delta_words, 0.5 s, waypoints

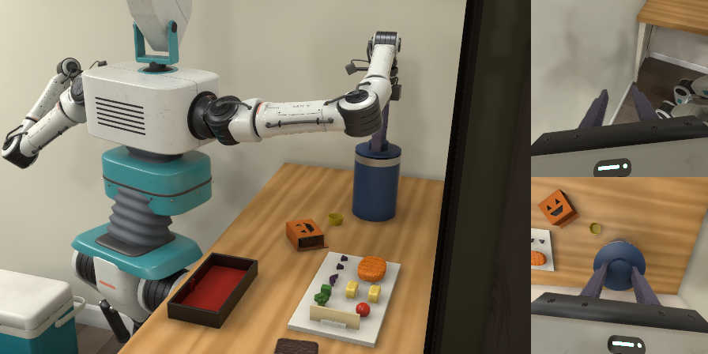R 298 506 1506, 0 100 0, 37 0 93, 52. L -446 574 1915, 65 74 17, 25 0 -97, 52. Base. Camera 707, 0 37 93, 100 0 0

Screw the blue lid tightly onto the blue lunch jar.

R down 6 cw 63 close 10 L right 1 tipaway 0 B500500500
